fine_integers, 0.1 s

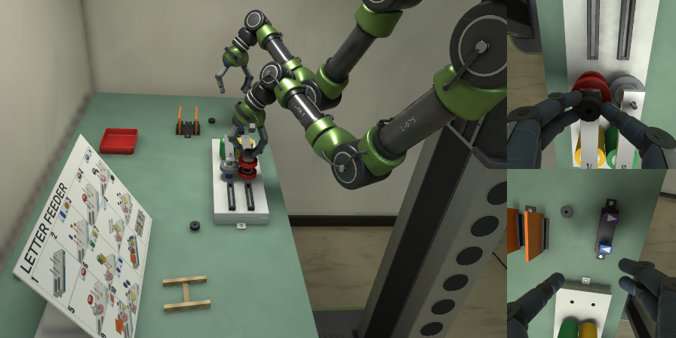R 402 -621 177, 0 0 -100, -97 -25 0, 62, tips 0 -40 145, 12 39 147, -12 39 147. L 376 -270 137, -5 0 -100, 100 -8 -5, 21, tips 0 19 145, 12 -19 147, -12 -20 147. Base. Camera 513 773 773, -13 -82 -55, -99 9 9
40189,-62148,17746,24845,-19226,39,6235,0,-4025,14549,1152,3915,14673,-1152,3925,14669,37591,-27045,13676,-22841,-21114,529,2100,0,1864,14527,1151,-1910,14653,-1151,-1980,14685,0,0,0

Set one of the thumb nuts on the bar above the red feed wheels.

40186,-62157,17731,24847,-19227,33,6322,0,-4052,14551,1152,3952,14676,-1152,3962,14671,37498,-27054,13890,-22841,-21110,536,2551,0,2164,14527,1151,-2210,14653,-1152,-2280,14685,-1,8,1
